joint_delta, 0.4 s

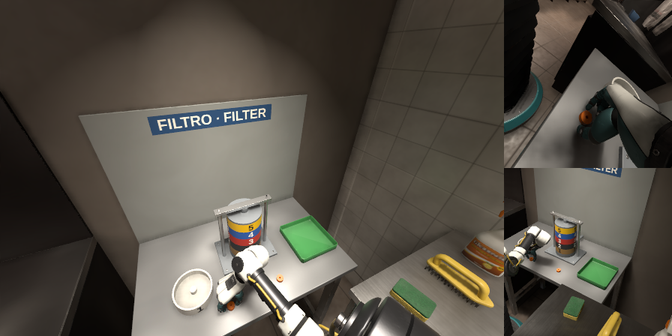R joints 0 14 98 49 -86 -72, 362 -206 16, 0 0 -100, 26 97 0, 22, tips 16 21 124, 15 72 125, 7 44 65, -10 41 57, -22 41 53. Torso joints 444. Base. Camera 61 -61 790, 66 -54 -52, -63 -78 0

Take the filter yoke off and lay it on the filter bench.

R498512549510472537501t499499500i500501500m500499508r500499506l501498507 B500500500
